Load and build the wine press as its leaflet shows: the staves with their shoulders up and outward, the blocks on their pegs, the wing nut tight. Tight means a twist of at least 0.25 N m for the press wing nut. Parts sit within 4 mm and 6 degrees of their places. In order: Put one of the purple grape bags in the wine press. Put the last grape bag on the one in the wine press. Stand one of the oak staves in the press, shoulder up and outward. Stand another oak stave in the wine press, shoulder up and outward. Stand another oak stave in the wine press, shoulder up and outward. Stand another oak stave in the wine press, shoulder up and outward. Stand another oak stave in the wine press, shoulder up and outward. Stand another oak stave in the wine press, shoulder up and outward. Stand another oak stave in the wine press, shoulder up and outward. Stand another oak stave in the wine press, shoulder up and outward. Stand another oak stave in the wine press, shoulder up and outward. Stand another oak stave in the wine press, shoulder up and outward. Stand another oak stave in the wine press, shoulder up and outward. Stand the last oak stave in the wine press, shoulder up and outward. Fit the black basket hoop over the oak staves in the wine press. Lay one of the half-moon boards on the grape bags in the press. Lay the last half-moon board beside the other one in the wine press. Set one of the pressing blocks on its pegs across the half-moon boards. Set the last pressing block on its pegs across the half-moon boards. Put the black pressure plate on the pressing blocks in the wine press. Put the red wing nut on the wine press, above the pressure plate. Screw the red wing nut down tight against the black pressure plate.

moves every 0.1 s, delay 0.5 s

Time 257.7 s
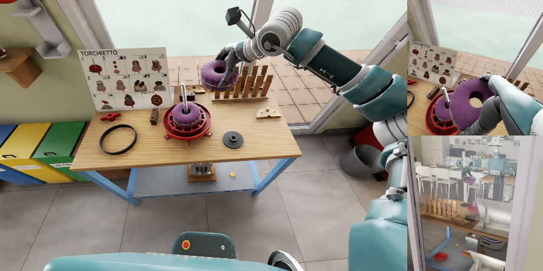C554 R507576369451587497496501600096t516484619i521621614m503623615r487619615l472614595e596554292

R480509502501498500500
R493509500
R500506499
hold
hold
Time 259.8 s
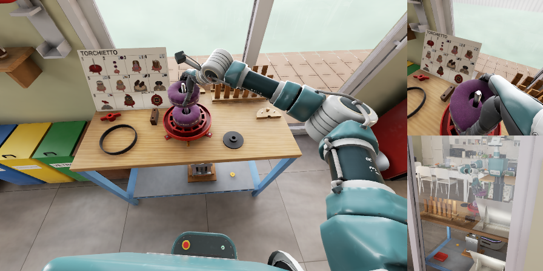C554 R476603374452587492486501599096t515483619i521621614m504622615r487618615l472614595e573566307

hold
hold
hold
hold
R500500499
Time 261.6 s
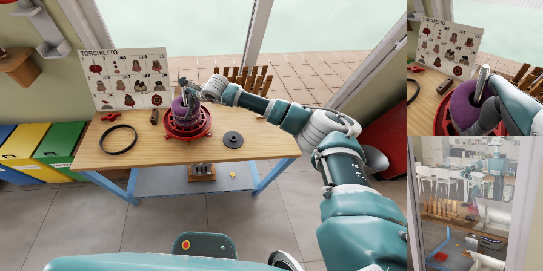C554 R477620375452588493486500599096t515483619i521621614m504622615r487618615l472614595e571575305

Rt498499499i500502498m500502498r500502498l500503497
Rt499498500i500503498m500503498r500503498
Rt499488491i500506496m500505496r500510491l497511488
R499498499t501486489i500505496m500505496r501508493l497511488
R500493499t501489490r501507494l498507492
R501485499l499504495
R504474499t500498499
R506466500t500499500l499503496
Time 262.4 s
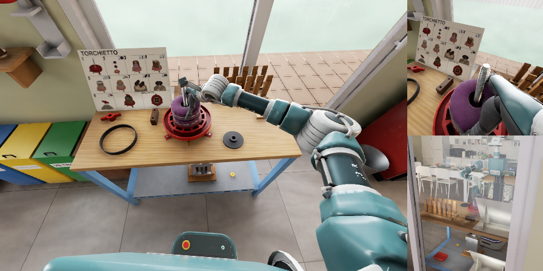C554 R477620375453588493486501599096t514479617i521624611m504626612r487621613l472614595e571575305

R505469500
R503479500
R500490499
hold
R499499499
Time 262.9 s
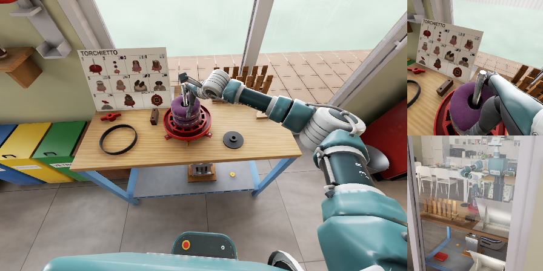C554 R478615375453588493486501599096t515464606i521629607m504630608r488631605l470623586e573572305

hold
hold
R499497498e500495501
R499492498e500490501
R499485499e500485500
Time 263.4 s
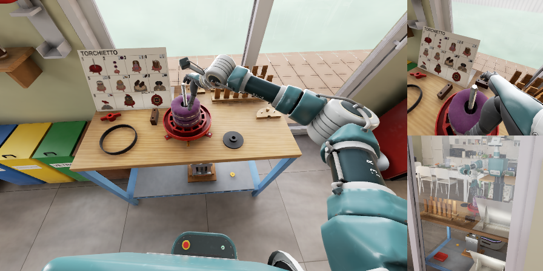C554 R479605375453588493486501599096t515464606i521629607m504630608r488631605l470623586e574567306

R499480499e499481500
R499476499e499477500
R499472499e500474501
R499473499e500477501
R499480499e499482500
R499481499e499481500
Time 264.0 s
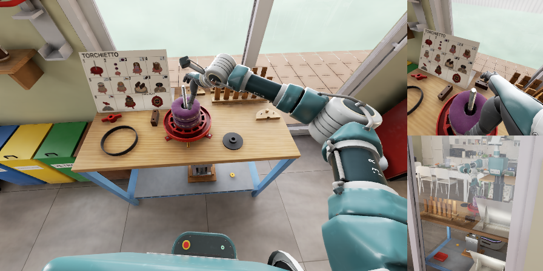C554 R480604375452588493486501599096t515464606i521629607m504631608r488631605l470623586e575567306

R498478499e499479500
R499476499e500478500
R499479498e500479500
R499479499e500479500
R499479499e499480500
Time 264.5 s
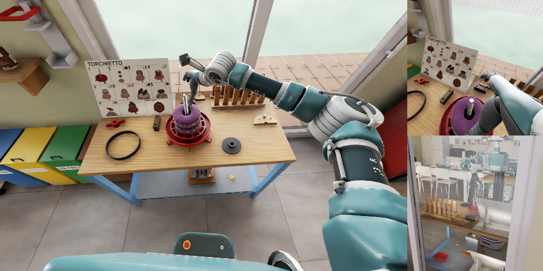C554 R480603375453588492486501599096t515464606i521629607m504630608r488631605l470623586e575566306

R499477499e499479500
R498477498e499477500
R498476498e499477500
R499476499e499477500
R499476499e499477500
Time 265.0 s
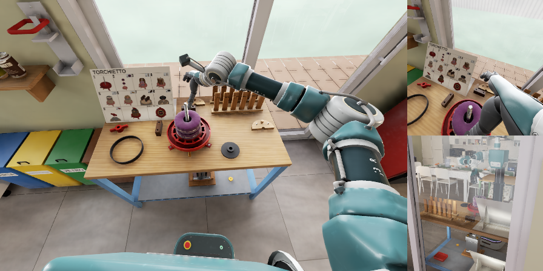C554 R480603375453588493486501599096t515464606i521629607m504630608r488631605l470623586e575566306

R499477499e499477500
R499481499e499479500
R499486499e499484500
R499492498e498491501
R498497498
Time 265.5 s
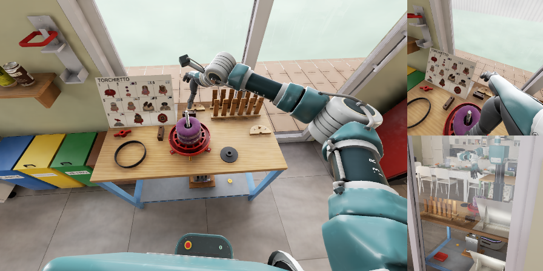C554 R480603375453588493486501599096t515464606i521629607m504631608r488631605l470623586e575567306

hold
hold
hold
hold
B501500505
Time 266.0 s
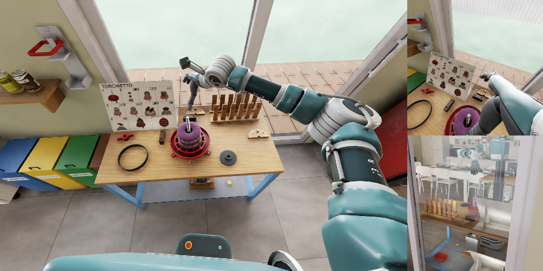C554 R480605375453588492486501599096t515464606i521629607m504630608r488631605l470623586e574567306

B504499513
B507498525
B510497536
B513497546
B516497554
B518496562
B520496569
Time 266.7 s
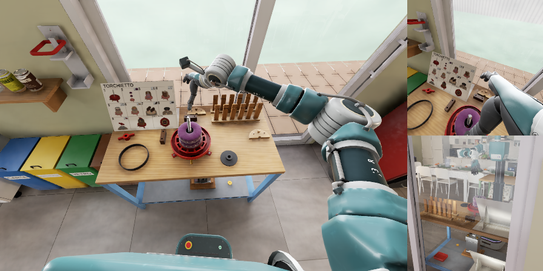C554 R479605375453588493486501599096t515464606i521629607m504631608r488631605l470623586e574566306

B521496575
B522496579
B523495582
B524495584
B524495584
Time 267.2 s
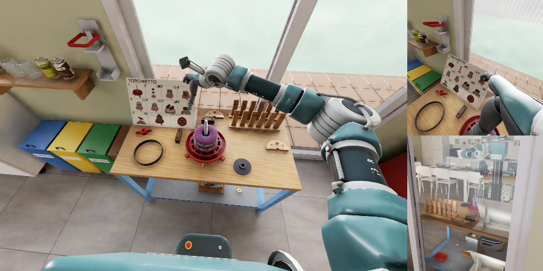C554 R479605375452588492486501599096t515464606i521629607m504631608r488631605l470623586e574566306

B523496582
B522496579
B521496575
B520496569
B518496562
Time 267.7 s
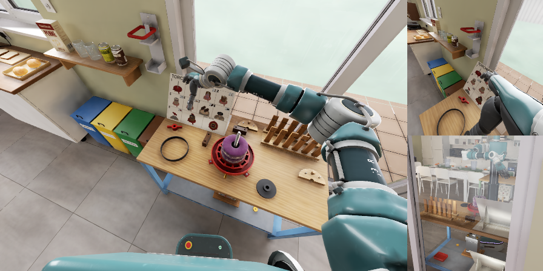C554 R479605375453588492486501599096t515464606i521629607m504631608r488631605l470623586e574566306

B515496554
B512497545
B510498535
B507498524
B504499514
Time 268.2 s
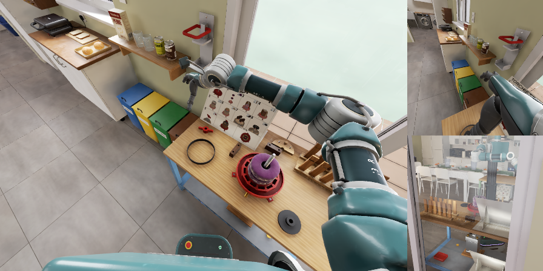C554 R479605375453588492486501599096t515464606i521629607m504631608r488631605l470623586e574566305

hold
hold
hold
hold
hold
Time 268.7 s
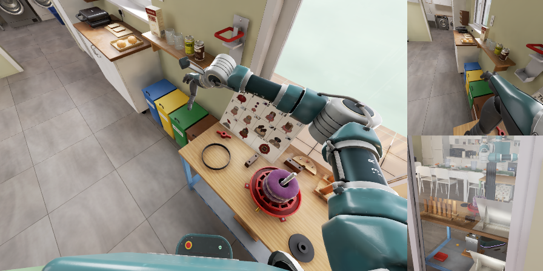C554 R479605375453588492486501599096t515464606i521629607m504630608r488631605l470623586e575566305

hold
Rt500501502i500498503m500499501r500499500
Rt500507508i501491509m501494506r499480509l500497503
Rt501515512i502480514m502486511r500437505l503464520
Rt500520513i502482512m502481513r502417475l507428507
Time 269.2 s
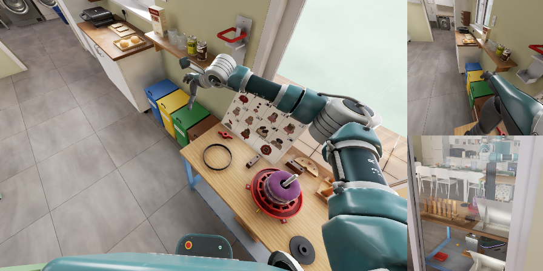C554 R479605375453588493486501599096t515464606i521629607m504630608r488631605l470623586e574566306

Rt501517509i501484509m501484510r503437455l508424473
Ri500493504m501489507r502474463l505456455
Rt500504502m500495503r501495485
Rr500499497l501499491
Rt499507502i500498501m500497500r500500495l501500496
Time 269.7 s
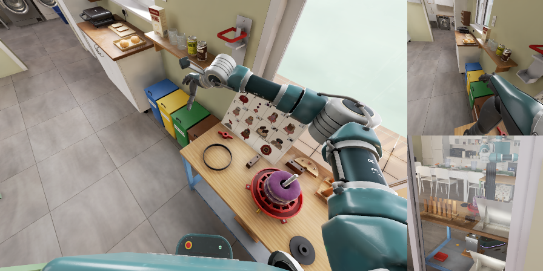C554 R479605375453588493486501599096t515471614i523620616m505624614r487603614l471613596e574566306

R504501496500501499500t499512502i500493501m500492500
R511503493500502499500t500512501i500488501m500488500
R523507488500504498500t500510500i500488500m500488500
R533510484501506497500t500508499i500490499m500488500
R543513479501508496500t500509500i500490500m500488500
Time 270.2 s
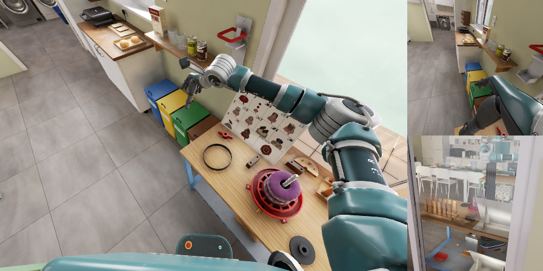C554 R479605375453588493486501599096t516488623i523605625m506607625r490540571l479539562e574566306

R549515476500508496500t500511500i501488500m500488500
R552516475499509495500t500512500i501488500m500488500
R552516475499509495500t500510500i500488500m500488500
R552516475500509495500t500509500i500489500m500488500
R552516475500509495500t500509500i500495500m500495500
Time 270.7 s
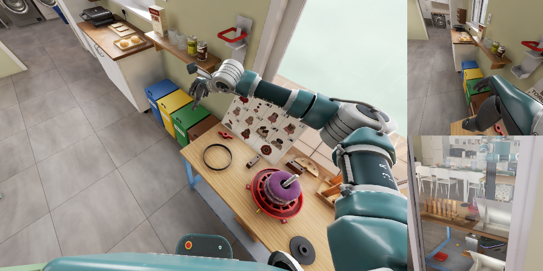C554 R489607371455589496491501600071t515504625i523589625m506592625r490540566l479539559e582567301

R552516475499509495500t500503500i500496500m500495500
R552516475498509495500t500504500
R552517475499509495500t500507498i499495499m500495499r500500499
R552516476499509495500t500502500i500499500m500499500r501500500
R552516475498509495500
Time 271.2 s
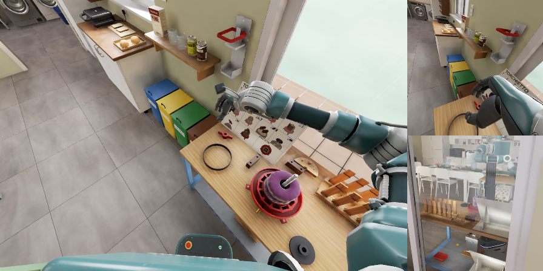C554 R516616359462592502508501600037t515520625i524571626m506572625r490540566l479539559e601568284

R552516476498509496500t500498500
R552516476499509496500r499500500
R552516476499509495500
R552516475498509495500
R552516476498509495500
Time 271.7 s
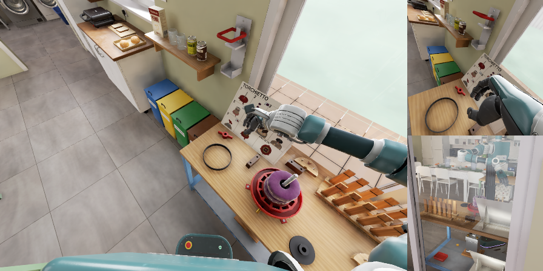C554 R543624347470595507524501597022t515528624i523565625m506566625r490540566l479539559e614567264

R553515476498509496500
R553516476498510496500
R552516475497510496500
R552516476497509495500
R552515476497509495500
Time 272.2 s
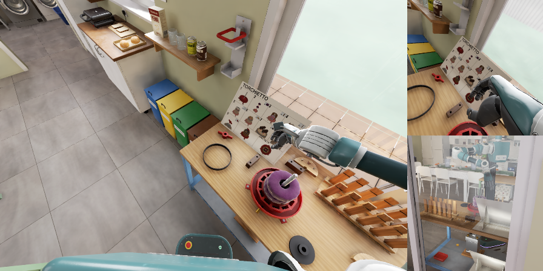C554 R571633335479597508540501592025t515526624i524567626m506567625r490540566l479539559e620561244

R553515476497509496500
R553515476497509496500
R552516476497509496500
R552516476497510496500
R552516477497510496500
